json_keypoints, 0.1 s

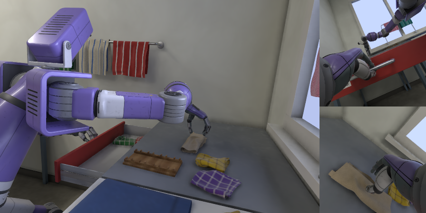R 657 -323 845, 5 -3 -100, 47 -88 5, 45, tips 15 17 124, 21 77 125, 4 77 125, -12 78 122. L 403 178 697, 5 -79 -62, -26 58 -77, 0, tips 14 -45 122, 21 -55 125, 4 -51 123, -12 -48 120. Base. Camera -190 -773 1157, 76 62 -21, 64 -76 6
{"right": {"points": [651.1, -319.3, 964.3, 642.0, -294.9, 842.8, 672.7, -351.8, 846.3], "thumb": [14.9, 17.0, 124.3], "index": [21.2, 76.7, 125.5], "middle": [3.6, 76.9, 125.2], "ring": [-12.2, 77.6, 121.8]}, "left": {"points": [396.8, 272.0, 771.5, 400.7, 183.6, 689.7, 405.9, 171.9, 705.1], "thumb": [14.1, -45.0, 122.4], "index": [20.7, -55.5, 125.1], "middle": [3.7, -50.7, 123.1], "ring": [-11.7, -48.3, 120.4]}, "base": [0.0, 0.0, 0.000]}

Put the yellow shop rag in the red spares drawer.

{"right": {"points": [648.3, -322.7, 965.3, 638.7, -298.6, 843.8, 670.4, -354.6, 847.3], "thumb": [15.0, 16.9, 124.3], "index": [21.2, 76.7, 125.4], "middle": [3.6, 76.5, 125.4], "ring": [-12.2, 77.7, 121.8]}, "left": {"points": [396.8, 272.2, 772.7, 400.7, 183.9, 690.9, 405.9, 172.2, 706.2], "thumb": [15.0, -61.5, 115.5], "index": [20.6, -47.7, 122.2], "middle": [4.2, -49.0, 122.8], "ring": [-11.7, -48.1, 120.3]}, "base": [0.1, 0.0, 0.000]}
